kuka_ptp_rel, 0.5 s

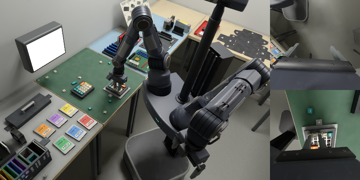R joints -33 36 -58 137 37 19 95, 291 -270 56, 0 1 -100, 53 -85 0, 24. L joints 16 -5 -3 92 -19 87 -19, 327 412 357, 0 0 -100, 0 100 0, 110. Torso joints 550. Base. Camera 708 623 1054, -37 -60 -71, -90 42 11

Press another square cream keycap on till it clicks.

R: PTP_REL {A1 2.01, A2 1.04, A3 2.55, A4 0.03, A5 1.26, A6 -1.89, A7 -0.57}
R: GRIP(8.2)
